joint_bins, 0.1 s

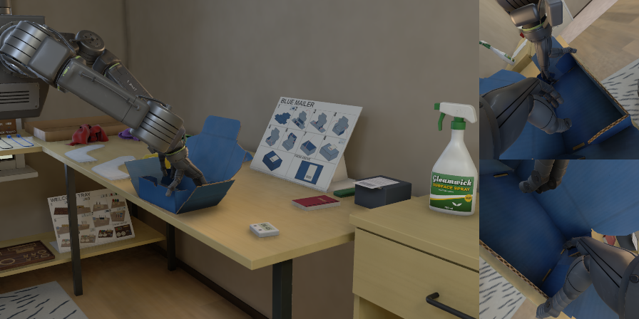R joints 53 28 -81 92 34 -80 59, 491 -98 39, -26 -20 -94, 96 6 -28, 81, tips 12 -20 97, 17 99 98, 6 104 96, -12 98 98, -24 95 80. L joints 93 21 -137 81 -24 18 106, 517 53 74, 1 1 -100, -17 99 0, 30, tips 12 -18 104, 18 -59 105, 3 -61 105, -10 -60 102, -23 -61 91. Torso joints 796. Base. Camera -226 -1433 478, 55 81 -21, 83 -56 0

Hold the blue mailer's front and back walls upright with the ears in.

128 128 128 128 128 128 128 255 128 128 128 128 128 128 128 128 128 128 128 128 128 128 128 132 135 126 134 123 125 122 43 129 118 126 128 133 127 128 132 128 128 128 128 128 128 128 128 128 128 128
